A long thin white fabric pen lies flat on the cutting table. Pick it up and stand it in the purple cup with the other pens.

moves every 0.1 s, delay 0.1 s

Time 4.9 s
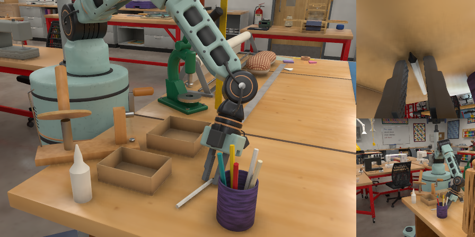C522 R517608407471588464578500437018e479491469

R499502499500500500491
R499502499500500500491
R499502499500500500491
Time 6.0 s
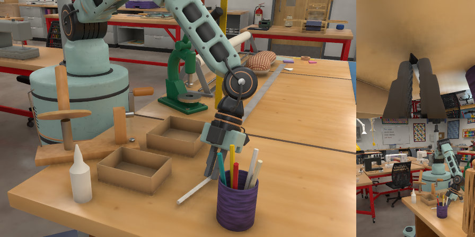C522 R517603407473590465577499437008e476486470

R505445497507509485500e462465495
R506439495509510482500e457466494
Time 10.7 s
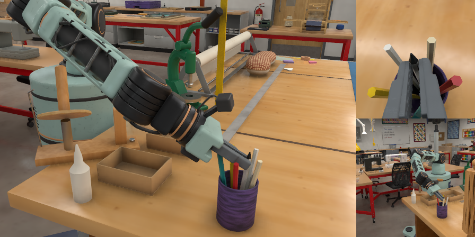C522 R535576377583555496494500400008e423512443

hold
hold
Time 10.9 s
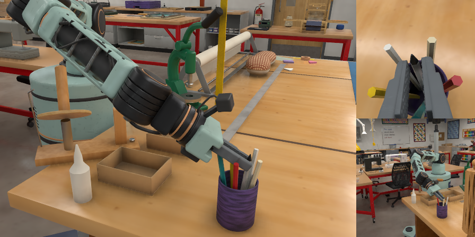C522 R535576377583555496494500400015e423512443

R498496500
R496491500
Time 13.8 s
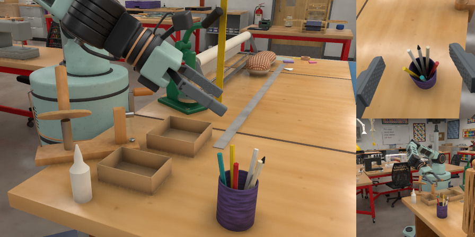C522 R518545378583555495494500400080e408489450

hold
hold
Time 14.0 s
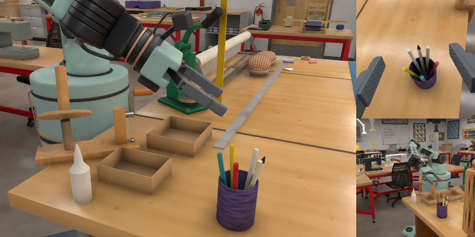C522 R518545378583555495494500400080e408489450

done
